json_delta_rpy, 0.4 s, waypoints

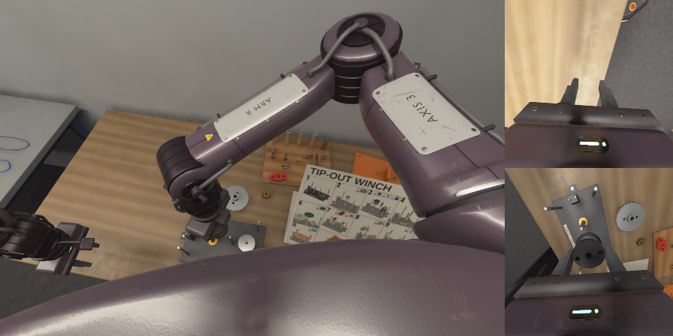R 294 56 1045, 0 -1 -100, 84 -55 0, 58. L 295 416 962, 0 0 -100, -97 26 0, 39. Base. Head -10 60. Camera 121 -7 1615, 49 -9 -87, -17 -98 0

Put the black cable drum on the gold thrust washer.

{"right": {"position": {"x": 1.5, "y": 30.4, "z": -20.3}, "grip": 0.43}, "left": {"position": {"x": -0.1, "y": 0.7, "z": -0.3}, "rotation": {"roll": 0.0, "pitch": 0.1, "yaw": 0.0}}}
